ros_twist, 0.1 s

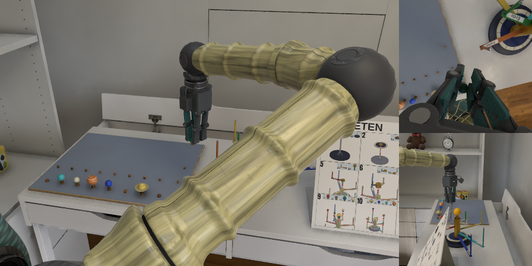R 725 -309 183, 0 0 -100, -64 -77 0, 17. Camera -195 -419 669, 88 10 -46, 11 -99 0

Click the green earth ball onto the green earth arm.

twist: {linear: {x: 0.157, y: -0.186, z: 0.060}, angular: {x: 0.01, y: 0.01, z: 0.62}}
gripper: {position: 0.000}
